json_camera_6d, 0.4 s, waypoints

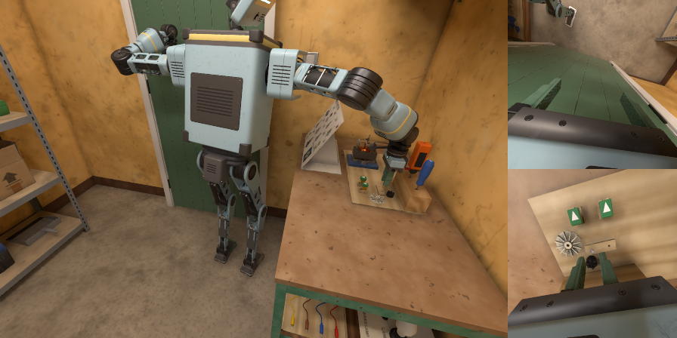R 538 48 951, -1 85 53, 25 -51 82, 26. L -466 -577 1385, -1 85 53, -98 -11 16, 110. Base. Camera 602, 1 -85 -52
{"right": {"position": [0.538, 0.048, 0.951], "rotation": [-0.968, -0.144, 0.207, 0.252, -0.506, 0.825], "gripper": 0.026}, "left": {"position": [-0.466, -0.577, 1.385], "rotation": [-0.194, 0.518, -0.833, -0.981, -0.112, 0.159], "gripper": 0.110}, "base": [0.000, 0.000, 0.000]}

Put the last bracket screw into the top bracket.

{"right": {"position": [0.537, 0.082, 0.972], "rotation": [-0.967, -0.144, 0.208, 0.252, -0.506, 0.825], "gripper": 0.026}, "left": {"position": [-0.466, -0.577, 1.385], "rotation": [-0.194, 0.517, -0.833, -0.981, -0.112, 0.159], "gripper": 0.110}, "base": [0.000, 0.000, 0.000]}
